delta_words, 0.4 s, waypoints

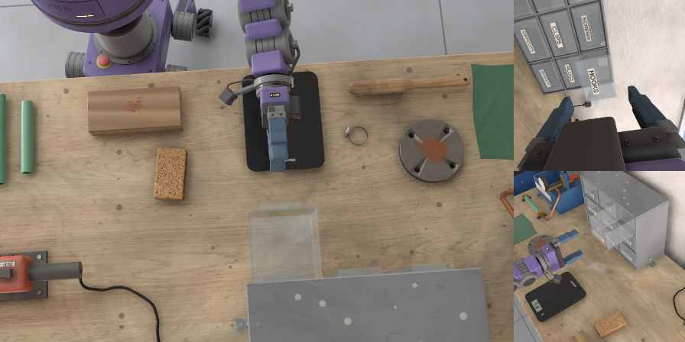R 44 1191 250, 7 -1 -100, -1 -100 0, 94. Camera 2342, 0 98 19, 100 0 0

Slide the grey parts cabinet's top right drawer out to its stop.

R away 4 tipaway 0
